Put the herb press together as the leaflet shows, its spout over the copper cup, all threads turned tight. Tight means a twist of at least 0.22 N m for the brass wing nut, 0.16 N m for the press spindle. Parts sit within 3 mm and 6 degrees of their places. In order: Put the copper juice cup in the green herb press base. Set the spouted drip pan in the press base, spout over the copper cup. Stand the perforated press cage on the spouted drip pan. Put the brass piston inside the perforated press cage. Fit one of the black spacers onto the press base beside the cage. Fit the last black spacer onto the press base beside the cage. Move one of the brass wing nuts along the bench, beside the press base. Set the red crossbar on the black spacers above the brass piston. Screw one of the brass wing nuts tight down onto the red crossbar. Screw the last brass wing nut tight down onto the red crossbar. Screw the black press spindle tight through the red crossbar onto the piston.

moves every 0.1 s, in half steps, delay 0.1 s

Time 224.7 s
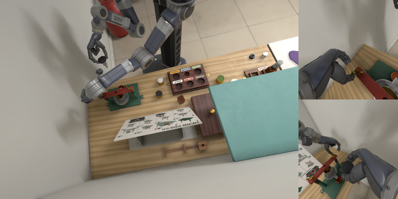C570 R401682374532570437410500455042t516518625i524574625m505575626r490543556l478542551e443711444 L387701324500600501599500485040t515482624i524427625m507427625r490459563l478461558e461677368

L489500530500486500500r500500502
L502500534500486500500t502495500r500501501e499528531
L512500535500486500500t505494500r500501501
L524500530500486500500t509497501
L532500518500486500500t508499501
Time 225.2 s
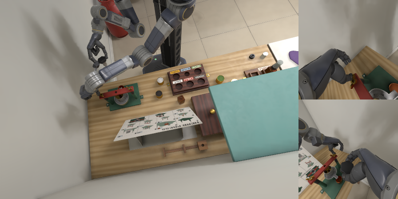C570 R400682374532571437410500455042t514518624i524574625m506575626r490543556l478542551e443711444 L385700330499600500600501498036t510478624i524427625m507427625r490460566l478461559e461683375

L537502504501484499500t507503501
L538502488501484499500t504505501
L528500474500486500500t502506500
L518500468500486500500t499507500
L507500466500486500500t497506500
